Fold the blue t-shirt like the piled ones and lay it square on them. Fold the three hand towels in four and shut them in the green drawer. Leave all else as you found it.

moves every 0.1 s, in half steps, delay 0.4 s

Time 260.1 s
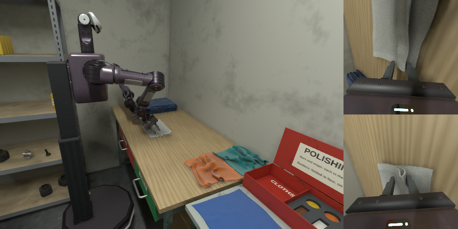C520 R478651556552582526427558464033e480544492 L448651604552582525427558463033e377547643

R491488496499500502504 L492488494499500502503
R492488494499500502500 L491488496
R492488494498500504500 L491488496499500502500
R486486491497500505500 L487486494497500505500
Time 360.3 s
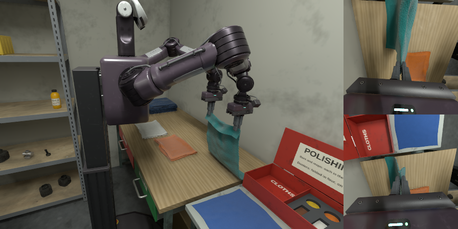C520 R578586435500600500407500463004e537500375 L558586486500600500407499463004e500498531

R470464489500506500500e475472493 L477464493500504500500e478470490
R467470486e478480490 L476470491500504500500e481476493
R465472486500504500500 L472472488500504500500
R465474486 L470474487500504500500
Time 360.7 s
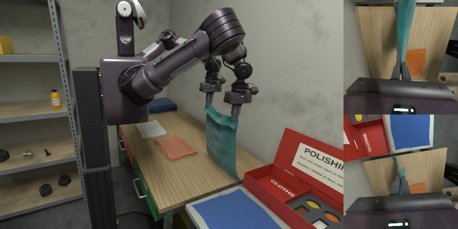C520 R572574432499600500406500465004e531491372 L554574484500600500406499466004e494489529

R465476486498504499500e479486486 L468476487500504500500
R465478486e474478490 L468478487
R465482486500504500500e477484487 L468484489500504500500
R464486488 L468488489e486488498
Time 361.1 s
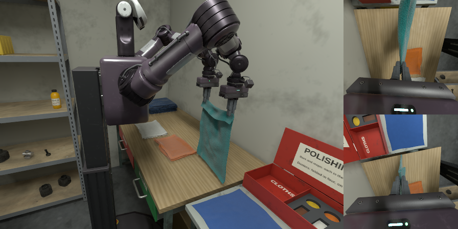C520 R565567429500600501405500468004e525486367 L549567482500600500405500469004e489483528

R468490489 L472490488e485484496
R472492488499502502500 L474492488500502500500e487486496
R477494491499504502500 L477494491e492492500
R481498494 L483498495e498498501
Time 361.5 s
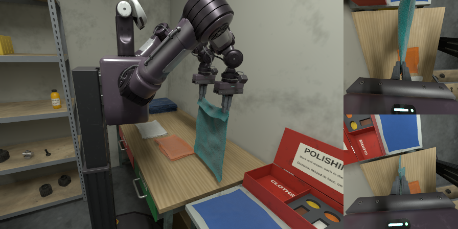C520 R558563426500600500405500470004e519483362 L542563479500600500404500471004e486481529

R485498496 L488498497498502499500
R490498497 L490498497
R494498500
L496500501
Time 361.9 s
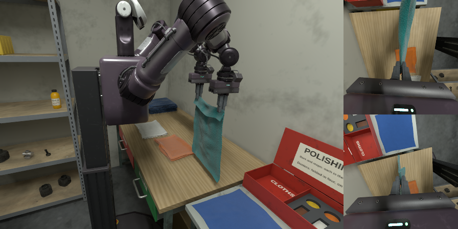C520 R553562423499600500404499472004e516483358 L537562476500600500404500471004e483478528

hold
hold
hold
hold
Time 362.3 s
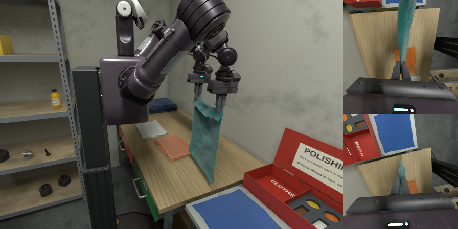C520 R552562422499600500404499471004e516484357 L536562476500600500404500472004e483477529

B497497503
B488489513
B477478527
R490496493501502498500 B468468537
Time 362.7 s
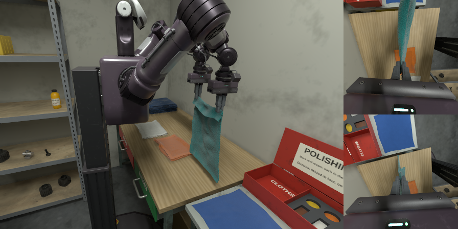C520 R552562422499600500404499471004e516484357 L536562476500600500404500472004e483478529

B464464541
B465465539
B471472533
B482483521
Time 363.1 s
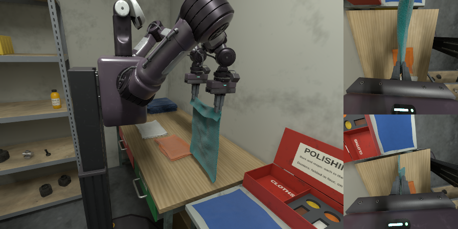C520 R549562422499600500406499466004e515484354 L531562475499600499406499467004e476477525

hold
hold
hold
R496498500500498500500
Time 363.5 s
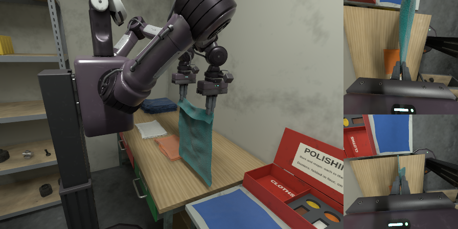C520 R540561413500600501410500457004e516483345 L516561463500600500410500457004e456477510

hold
hold
hold
R499500502
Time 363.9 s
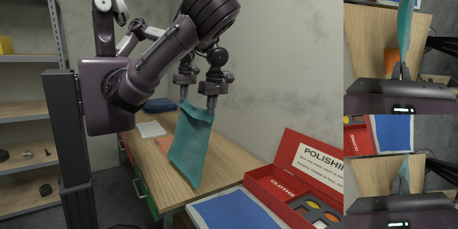C520 R542562417499600499410499456004e517483346 L518563467499600499410499456004e454478509

hold
hold
hold
hold
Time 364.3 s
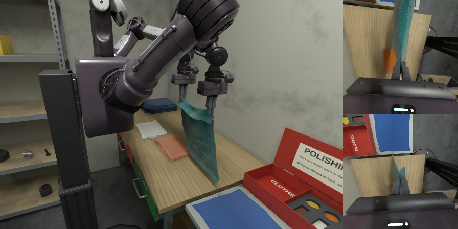C520 R540562414499600501410500456004e516484344 L516562464500600500410500457004e454477509

hold
R496498498
hold
hold
